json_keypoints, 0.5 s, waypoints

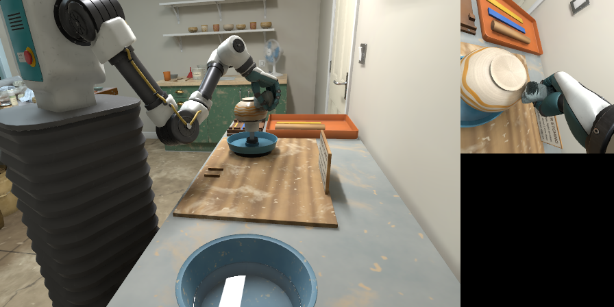R 450 -387 194, -11 -29 -95, 94 -35 -1, 0, tips 15 47 121, 22 59 125, 4 55 124, -13 51 122, -28 54 109. Base. Camera -405 -890 412, 73 58 -36, 60 -80 -5
{"arm": {"points": [464.0, -352.9, 308.4, 441.0, -383.7, 194.2, 459.8, -390.7, 194.1], "thumb": [15.2, 46.8, 120.7], "index": [22.2, 59.3, 125.4], "middle": [3.9, 54.8, 124.4], "ring": [-12.7, 51.5, 121.9], "little": [-27.9, 53.7, 109.3]}, "base": [0.0, 0.0, 0.000]}

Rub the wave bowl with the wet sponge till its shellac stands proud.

{"arm": {"points": [422.6, -356.4, 288.2, 402.4, -370.2, 170.3, 419.7, -380.3, 170.2], "thumb": [18.8, 65.4, 111.2], "index": [20.0, 42.9, 119.1], "middle": [4.4, 48.0, 121.2]}, "base": [0.0, -0.1, 0.000]}
